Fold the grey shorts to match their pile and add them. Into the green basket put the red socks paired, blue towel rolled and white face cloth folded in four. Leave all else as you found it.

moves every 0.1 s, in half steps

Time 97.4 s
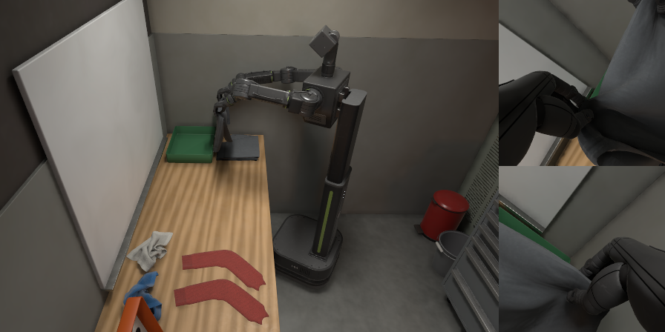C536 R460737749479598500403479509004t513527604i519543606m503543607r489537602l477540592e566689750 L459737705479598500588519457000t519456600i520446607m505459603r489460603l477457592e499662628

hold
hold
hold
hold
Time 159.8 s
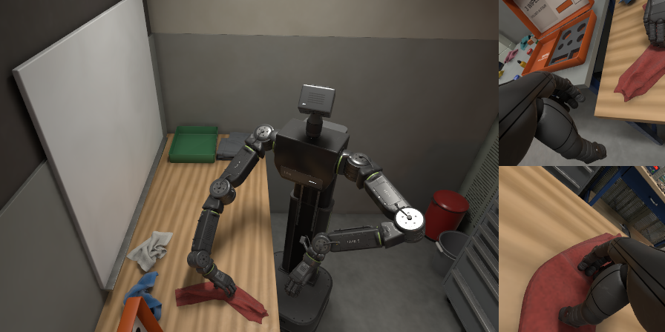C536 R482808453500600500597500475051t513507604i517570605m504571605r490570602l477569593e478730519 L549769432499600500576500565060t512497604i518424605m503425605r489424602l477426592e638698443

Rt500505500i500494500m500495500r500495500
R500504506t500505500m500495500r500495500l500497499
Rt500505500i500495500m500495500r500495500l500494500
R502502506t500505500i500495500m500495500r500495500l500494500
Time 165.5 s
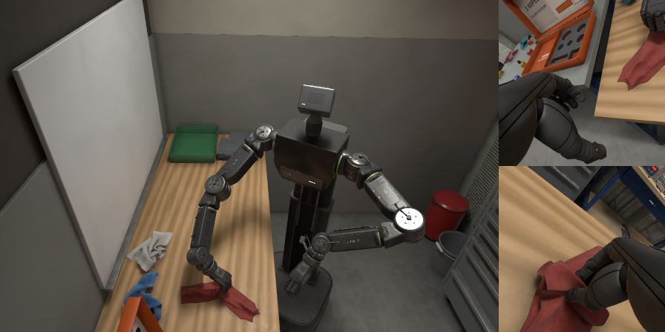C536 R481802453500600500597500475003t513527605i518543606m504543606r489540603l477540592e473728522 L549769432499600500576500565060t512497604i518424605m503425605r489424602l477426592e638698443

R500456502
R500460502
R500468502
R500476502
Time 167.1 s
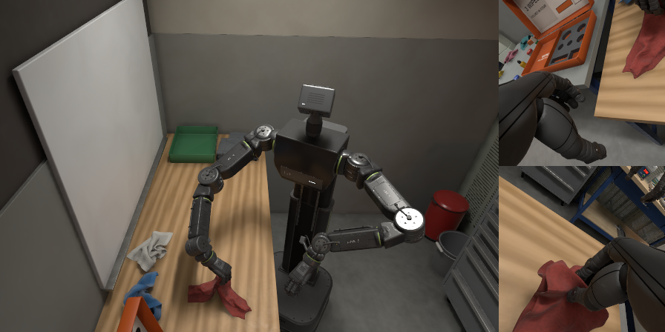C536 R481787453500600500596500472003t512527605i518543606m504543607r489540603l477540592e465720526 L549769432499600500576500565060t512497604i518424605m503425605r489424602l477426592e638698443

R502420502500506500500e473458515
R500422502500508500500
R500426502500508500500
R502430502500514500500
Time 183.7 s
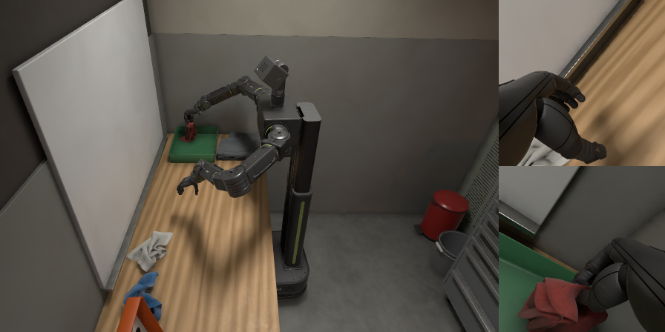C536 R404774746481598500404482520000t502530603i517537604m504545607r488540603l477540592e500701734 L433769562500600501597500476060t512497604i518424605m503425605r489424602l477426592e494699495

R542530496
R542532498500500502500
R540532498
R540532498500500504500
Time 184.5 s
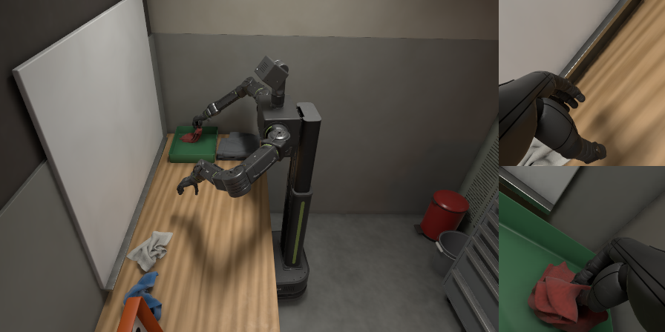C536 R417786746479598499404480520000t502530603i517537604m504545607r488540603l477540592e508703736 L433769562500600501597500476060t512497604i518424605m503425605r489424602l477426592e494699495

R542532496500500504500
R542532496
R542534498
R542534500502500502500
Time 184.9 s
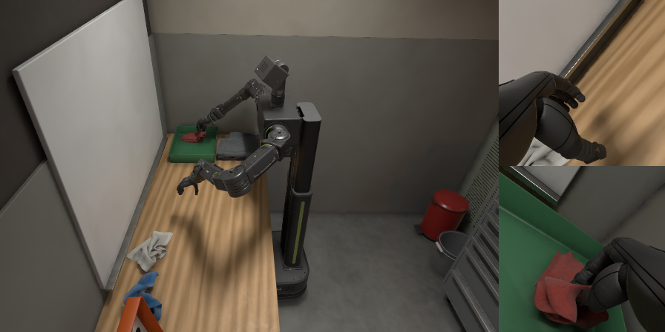C536 R424791746478597499405478520000t502530603i517537604m504545607r488540603l477540592e513706737 L433769562500600501597500476060t512497604i518424605m503425605r489424602l477426592e494699495

R540534498502500504500
R540534500
R538534500
R534534501
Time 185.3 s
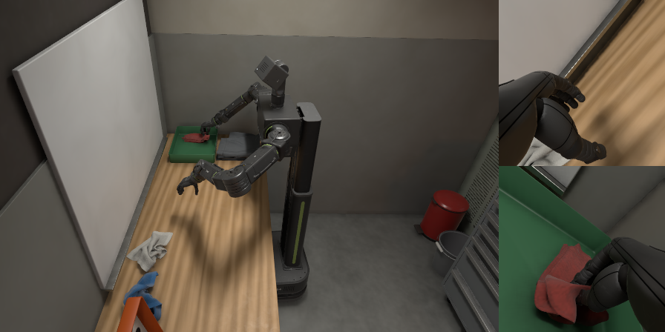C536 R430798746476597499405477520000t502530603i517537604m504545607r488540603l477540592e518711737 L433769562500600501597500476060t512497604i518424605m503425605r489424602l477426592e494699495

R530532501
R524528499
R518522499
R512512498
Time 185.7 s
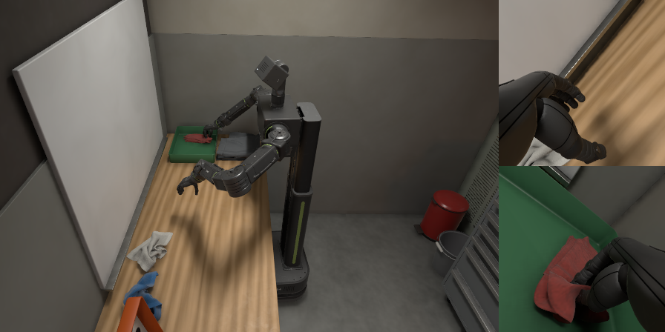C536 R433802746476597500405477520000t502530603i517537604m504545607r488540603l477540592e522716736 L433769562500600501597500476060t512497604i518424605m503425605r489424602l477426592e494699495

hold
hold
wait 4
R504502500t516539477i498482489r502494497
R506506502t513528487i499492495m500492494r501501499l498505501
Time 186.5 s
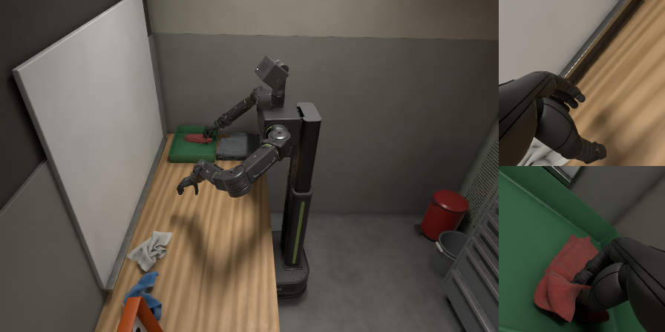C536 R434803746476597500405477520000t502530603i517537604m504545607r488540603l477540592e522717735 L433769562500600501597500476060t512497604i518424605m503425605r489424602l477426592e494699495

R506508502t511506498i500512502m499506497r499513501l498514501
R504504500t511490501i500519502m499513499r500519500l499520501
Rt511486502i500518501m499513499r501514499l501514500
Rt507485501i500516499m499510499r502508499l501506499
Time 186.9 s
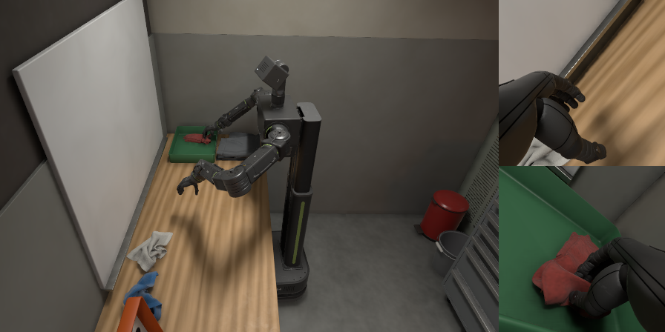C536 R434804746476597500405477520019t512524604i517554606m503557606r488556603l476558593e523719735 L433769562500600501597500476060t512497604i518424605m503425605r489424602l477426592e494699495

Rt502493500i500507499m500504499r501504499l501504499
Rt499499500i500501500
Rm500499500r500501500
Rt499507499i500499500r500497500l500497500
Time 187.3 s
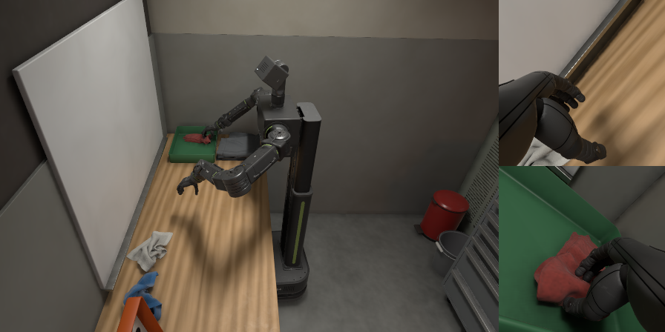C536 R434804746476597500405477520030t513518604i517560605m503560605r489560602l477562592e523719735 L433769562500600501597500476060t512497604i518424605m503425605r489424602l477426592e494699495

Rt501514497i500496499m500498500
Rt501518495i500494498m500496499r500497500
Rt501511497i500495499l500498500
Rt500502500i500498500m500498500r500498500l500498500
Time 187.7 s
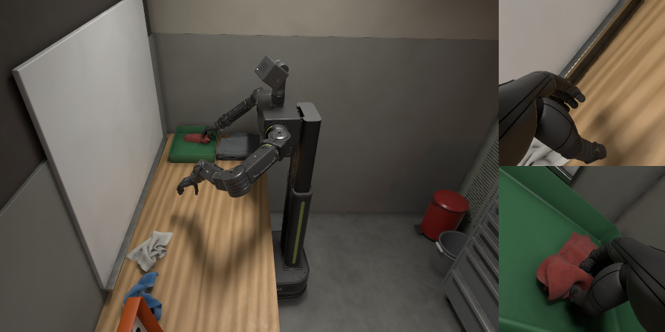C536 R434804746476597500405477520010t514533601i517555604m503557604r490557602l477558592e523719735 L433769562500600501597500476060t512497604i518424605m503425605r489424602l477426592e494699495

Rt499496502i500501501m500500501r500498500l500498500
Rt499495502r500498500l500498500
Rr500498500l500498500
Rt500497501i500501500r500498500
hold
R502492498t500497501i500502500m500501500r500500501
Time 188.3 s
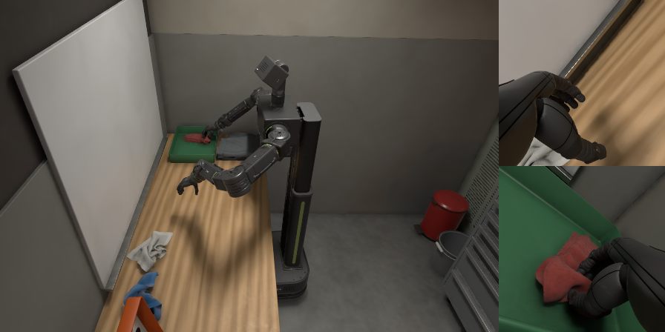C536 R434804746476597500405477520017t513527603i517557605m503557605r490553602l476555592e523719735 L433769562500600501597500476060t512497604i518424605m503425605r489424602l477426592e494699495

R504480498500500496500t500491502i500506501m500506501r500507501l500507501
R504464498500500492500t500484501i500511500m500511500r500513500l499513500
R504446498500500488500t500484500i500511500m500512500l499515500
R506436498501498486500i500508500r500511499l501511499
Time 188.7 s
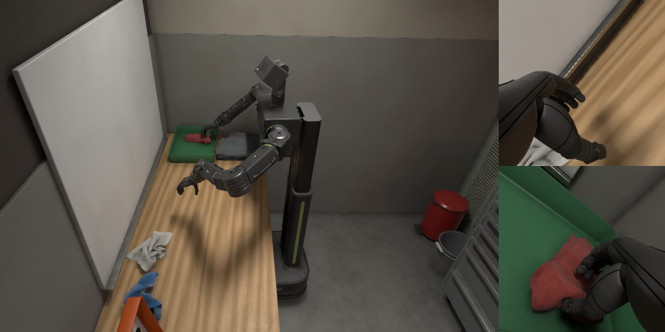C536 R434800746479598500404480520041t513514605i517567605m503567605r490564602l476567593e520711737 L433769562500600501597500476060t512497604i518424605m503425605r489424602l477426592e494699495

R510434500501498484500
R512434500501496482500
R514432501501494480500t500499500r500502500e492424504 Le500500500
R512430496499492480500
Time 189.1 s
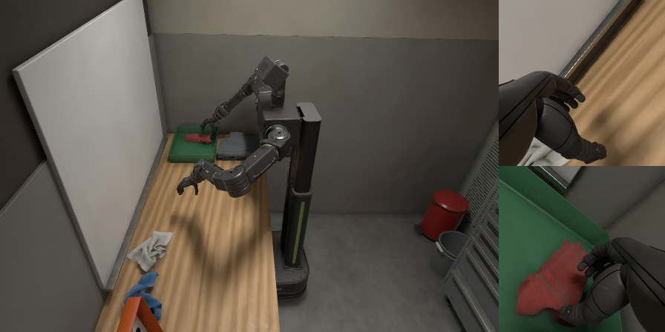C536 R435789747489599500402489518049t513509604i518571605m503571605r489571602l477573592e517697739 L433769562500600501597500476060t512497604i518424605m503425605r489424602l477426592e494699495

R510428490499492480500
R507432484499490484500
R501434476500492488500
R501436470500492494500
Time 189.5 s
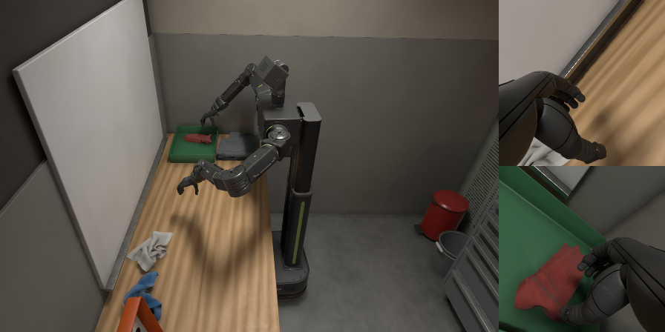C536 R436778745499600500401499513050t513508604i518571605m503571605r489571602l477573592e511680736 L433769562500600501597500476060t512497604i518424605m503425605r489424602l477426592e494699495

R501436464
R505438462498496500500
R506444460498496500500e512458490
R506450460500496500500e514466493
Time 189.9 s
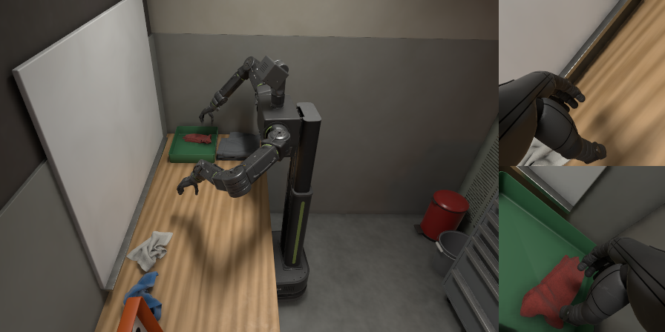C536 R436767740500600500401500511050t513508604i518571605m503571605r489571602l477573592e511670734 L433769561500600501597500476060t512497604i518424605m503425605r489424602l477426592e494699495

R503460462500496500500e514476495
R503470470e510484496
R503482480e506492498
Re504498500
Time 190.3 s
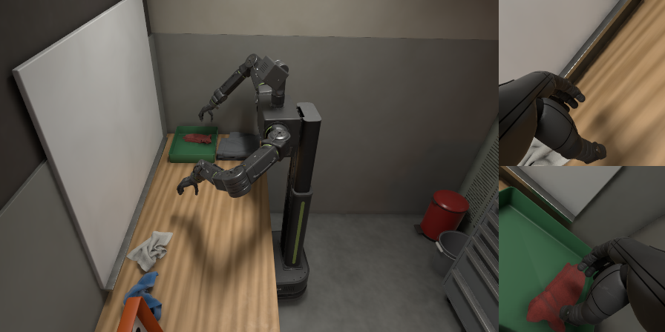C536 R436762734500600500400500509050t513508604i518571605m503571605r489571602l477573592e514667733 L433769561500600501597500476060t512497604i518424605m503425605r489424602l477426592e494699495

hold
hold
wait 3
R502500498
hold
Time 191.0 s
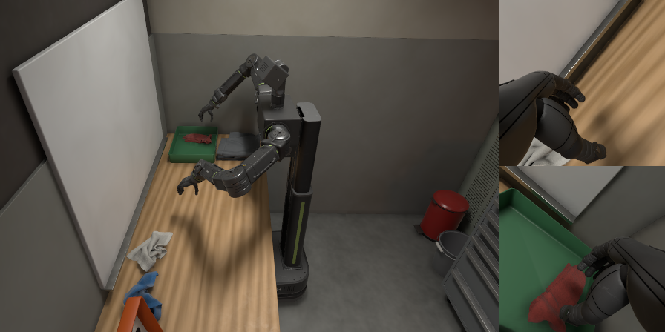C536 R436762734500600500400500509050t513508604i518571605m503571605r489571602l477573592e514667734 L433769561500600501597500476060t512497604i518424605m503425605r489424602l477426592e494699495

hold
hold
hold
B499505496
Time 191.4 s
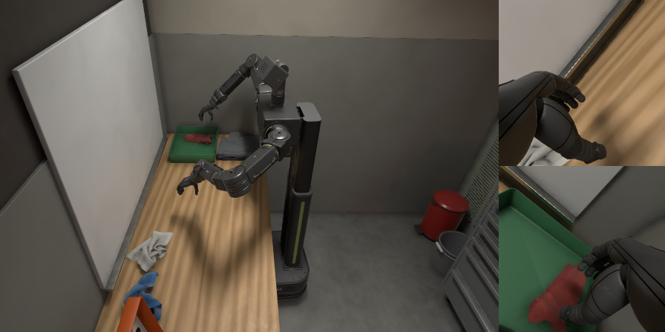C536 R436762734500600500400500509050t513508604i518571605m503571605r489571602l477573592e514667734 L433769562500600501597500476060t512497604i518424605m503425605r489424602l477426592e494699495

B498514489
B497525481
B495535474
B494544468
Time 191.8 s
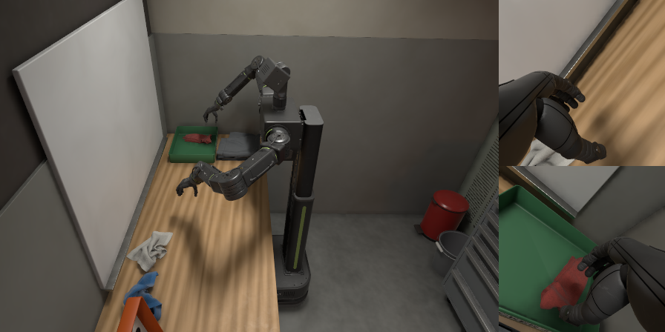C536 R446762730500600500401500515050t513508604i518571605m503571605r489571602l477573592e523667726 L432769558500600501595500470060t512497604i518424605m503425605r489424602l477426592e491699489

B494552461
B493558456
B493564452
B492568449
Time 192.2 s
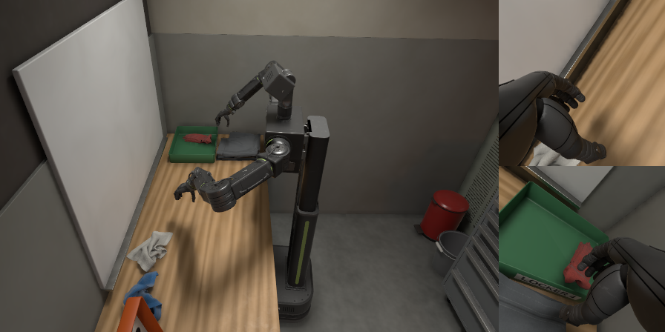C536 R467762718500600500404500527050t513508604i518571605m503571605r489571602l477573592e541667706 L431769549500600501591500458060t512497604i518424605m503425605r489424602l477426592e480699474

B493571446
B492571446
B493570447
B493568449
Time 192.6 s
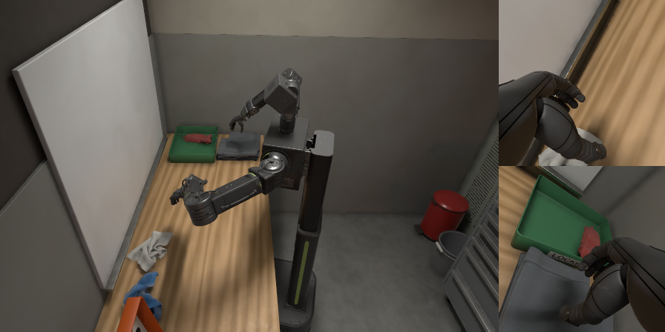C536 R489761700500600500409500542050t513508604i518571605m503571605r489571602l477573592e560667677 L428769539500600501583500445060t512497604i518424605m503425605r489424602l477426592e465699458

B493565451
B493559455
B494552460
B495544466
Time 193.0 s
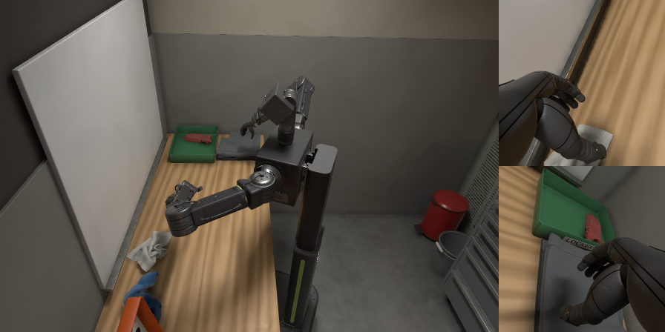C536 R505761683500600500415500553050t513508604i518571605m503571605r489571602l477573592e573667651 L424769531500600501576500435060t512497604i518424605m503425605r489424602l477426592e450699446

B495536473
B496526481
B498515489
B499506495
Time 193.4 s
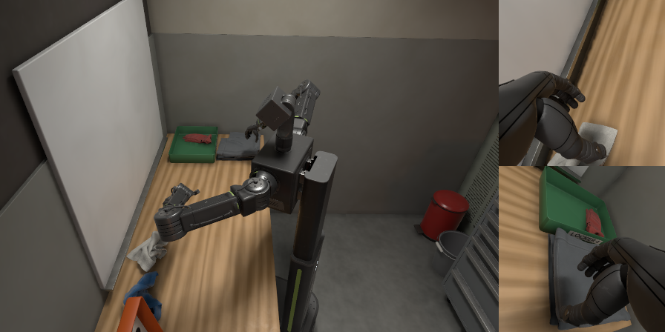C536 R511761676500600500418500557050t513508604i518571605m503571605r489571602l477573592e578667638 L422769528500600501572501431060t512497604i518424605m503425605r489424602l477426592e442699441

hold
hold
hold
hold
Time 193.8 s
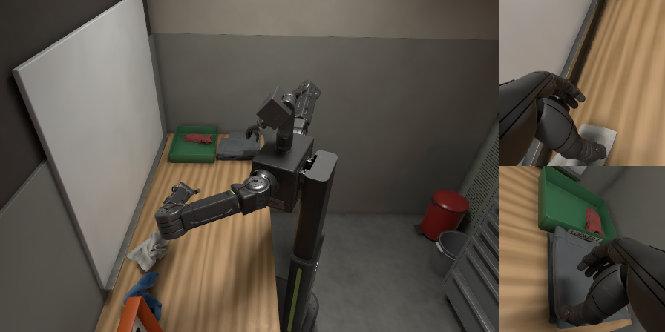C536 R511762677500600500418500557050t513508604i518571605m503571605r489571602l477573592e579667637 L422769529500600501572500431060t512497604i518424605m503425605r489424602l477426592e442699441

hold
hold
hold
hold
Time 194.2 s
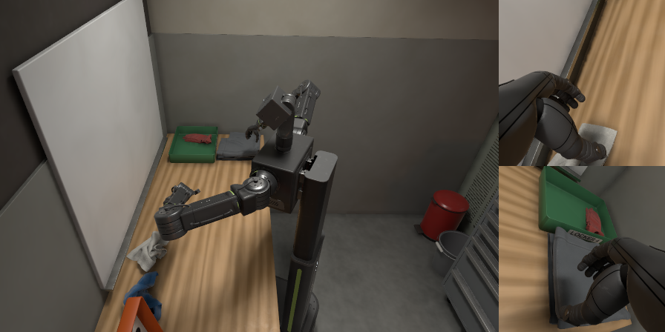C536 R511762677500600500418500557050t513508604i518571605m503571605r489571602l477573592e578667637 L422769529500600501572500431060t512497604i518424605m503425605r489424602l477426592e442699441

L495498482496504500500t500496500i500506500m500504500r500504500l500502500
L486496461492510498500t500495500i500507500m500505500r500505500l500503500
L473494435486518497500t500495500m500505500r500505500l499502500
L465492417482522497500t500499500i500501500m500501500r500504500l499500499
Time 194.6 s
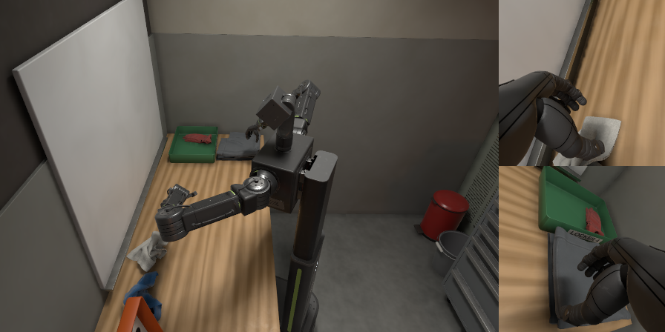C536 R511762677500600500418500557050t513508604i518571605m503571605r489571602l477573592e578667637 L419769522501600495568496426050t512492604i518431605m503429605r489429602l478431593e443697438

L462494406478526497500t501489499i499506500m500503499l499499498
L460496402478526495500t500498500i500501500m500502500l499495498
L460496402476526495500t500492500i500505500m500503500l499498498e523474465
Re500504502 L460496404478526495500t500503500i500498500m500501500e521478469
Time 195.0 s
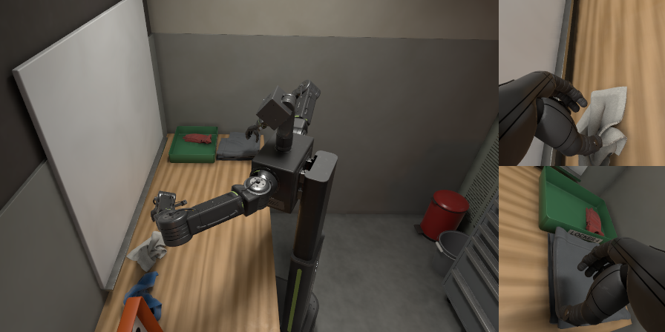C536 R511762676500600500418500557050t513508604i518571605m503571605r489571602l477573592e579667637 L412768505502598482556484418040t513486604i518435605m503432605r489431602l477429592e448693430

L462496404476528497500l500501500
L462500404476528495500t500504500
L462500404476528495500
L462502404478526495500
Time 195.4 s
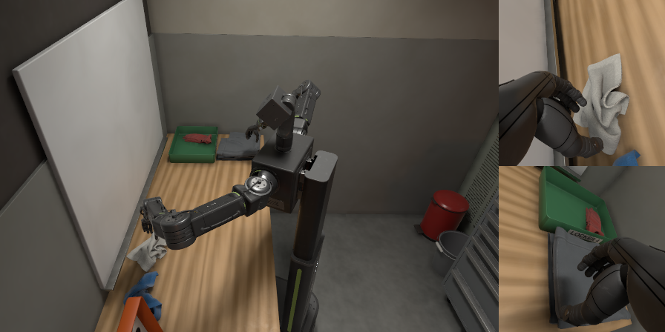C536 R511762677500600500418500557050t513508604i518571605m503571605r489571602l477573592e579667637 L406768489501595469541472414045t513489604i518432605m503432605r489431602l477430592e451691425

L462504406478524493500
L462508406478522491500
L462514406478520491500
L462522406478520491500e494502510
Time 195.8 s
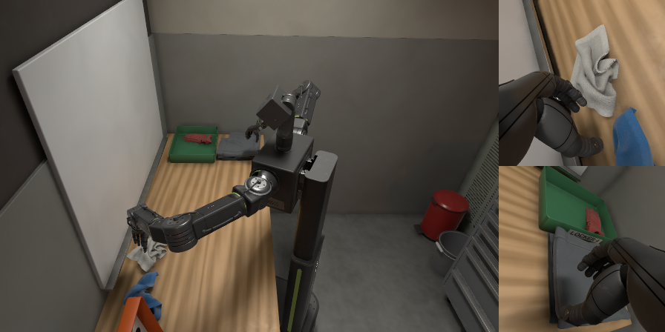C536 R511762677500600500418500557050t513508604i518571605m503571605r489571602l477573592e579667637 L399770473501591458528459413045t513489604i518432605m503432605r489431602l477430592e453691424

L462528406480520491500e487502516
L462530408480520491500
L463532414480520491500
L469532421482518491500
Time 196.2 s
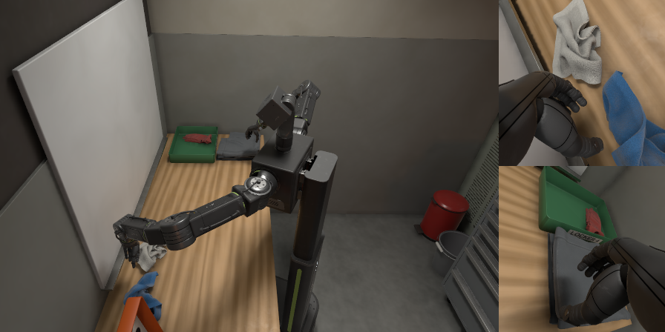C536 R511762676500600500418500557050t513508604i518571605m503571605r489571602l477573592e579667637 L392775457501585448516449416045t513489604i518432605m503432605r489431602l477430592e451692426

L475526435484514493500
L482520451488510496500
L489510472
L496504488496504500500
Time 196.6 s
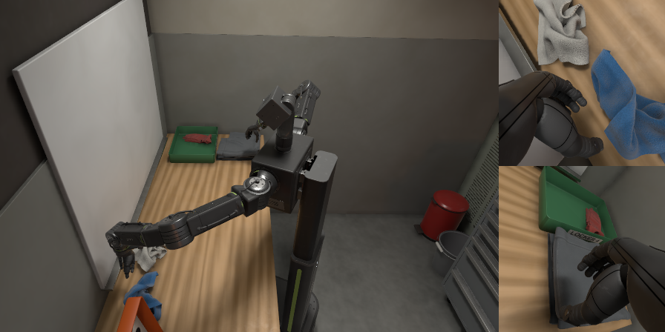C536 R511762676500600500418500557050t513508604i518571605m503571605r489571602l477573592e579667637 L389778450501582443510443418045t513489604i518432605m503432605r489431602l477430592e449695429

L500500496
hold
hold
L502504496
L502510490
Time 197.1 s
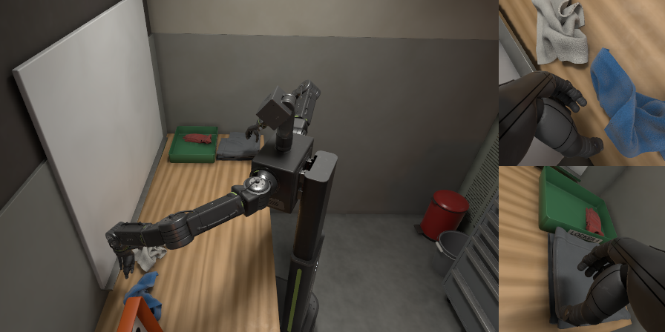C536 R511762676500600500418500557050t513508604i518571605m503571605r489571602l477573592e579667637 L389778449500582442509443419045t513489604i518432605m503432605r489431602l477430592e449695429

L503518484
L505522480
L505526478
L505526478
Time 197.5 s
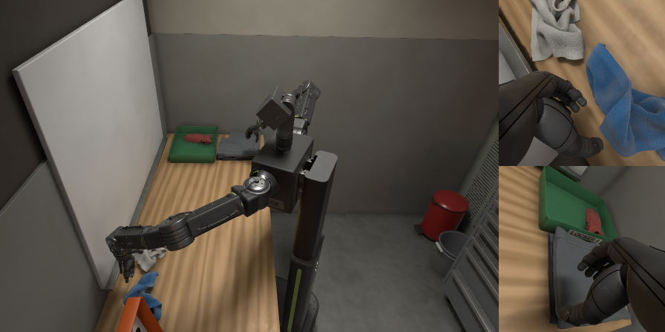C536 R511762676500600500418500557050t513508604i518571605m503571605r489571602l477573592e579667637 L389782447500582443509443419045t513489604i518432605m503432605r489431602l477430592e449697429

L503528478
L503528478
L503528478
L501528478
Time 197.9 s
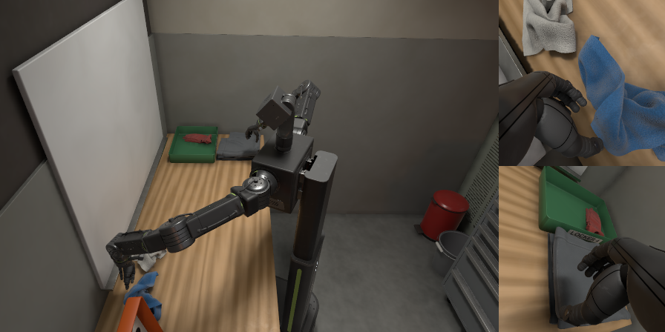C536 R511762676500600500418500557050t513508604i518571605m503571605r489571602l477573592e579667637 L390787443500582443509443418045t513489604i518432605m503432605r489431602l477430592e449699429

L501528478
L501528478
L503526480
L503524482
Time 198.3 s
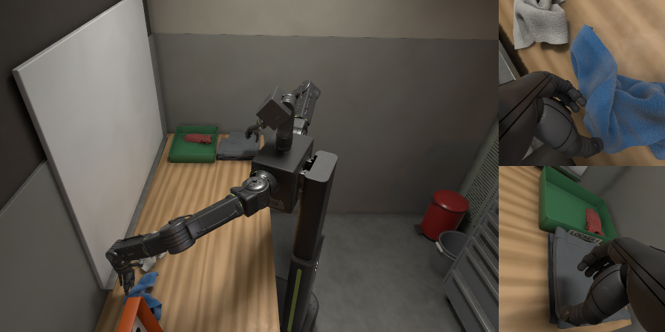C536 R511762676500600500418500557050t513508604i518571605m503571605r489571602l477573592e579667637 L390792439500582443509443418045t513489604i518432605m503432605r489431602l477430592e449702430

L503518486
L502514488
hold
hold
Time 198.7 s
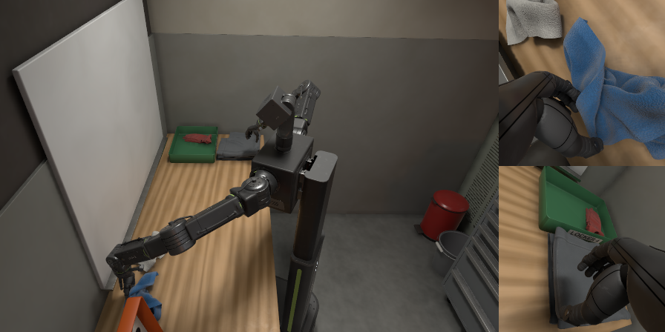C536 R511762676500600500418500557050t513508604i518571605m503571605r489571602l477573592e579667637 L390795437500582443509443419045t513489604i517432605m503432605r489431602l477430592e449704430

hold
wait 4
L506500500t500495500i500505500m500505500r500505500l500505500
L510500500
L514500503t500495500i500505500r500505500l500505500
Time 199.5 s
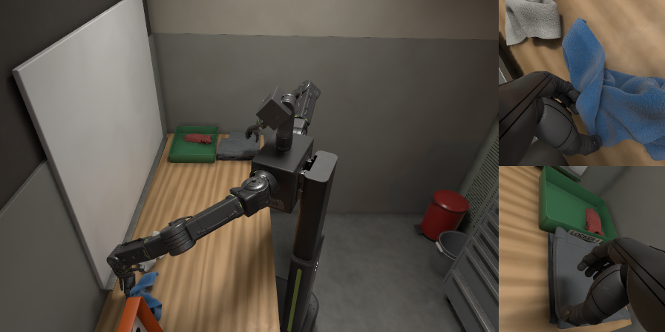C536 R511762676500600500418500557050t513508604i518571605m503571605r489571602l477573592e579667637 L390795437500582443509443418037t513486604i517436605m503436605r489435602l477434592e449704430

L514498503t500496500i500504500m500504500r500505500l500505500
L512498500t500496500i500504500m500504500r500505500l500505500
Lt500496500i500504500m500504500r500505500l500505500e496494502
Lt500496500i500504500m500504500r500505500l500505500
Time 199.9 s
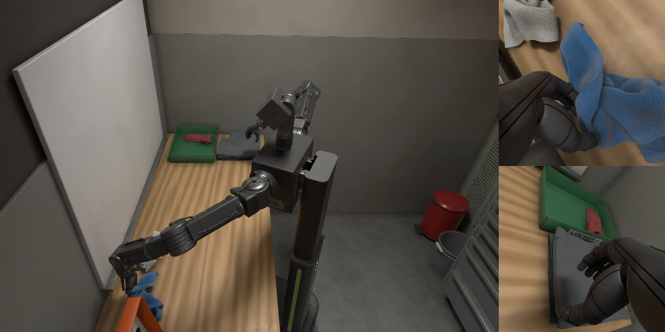C536 R511762676500600500418500557050t513508604i518571605m503571605r489571602l477573592e579667637 L392795438500582443509443419028t513481604i517441605m503441605r489441602l477440592e450703428

Lt500496500i500504500m500504500r500505500l500505500
Lt500496500i500504500m500504500r500505500l500505500
Lt500496500i500504500m500504500r500505500l500505500
Lt500495500i500504500m500504500r500505500l500505500
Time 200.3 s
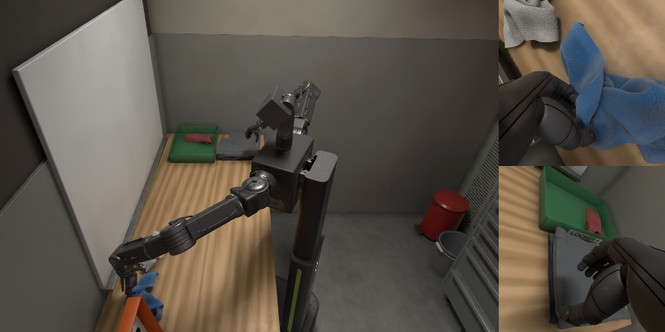C536 R511762676500600500418500557050t513508604i518571605m503571605r489571602l477573592e579667637 L392795438500582443509443419019t513477605i517445605m503446605r489448602l477447592e449702429

Lt500495500i500504500m500504500r500505500l500505500
Lt500495500i500505500m500504500r500505500l500505500
Lt500495500i500505500m500505500r500505500l500505500
Lt500494500i500505500m500505500r500505500l500505500
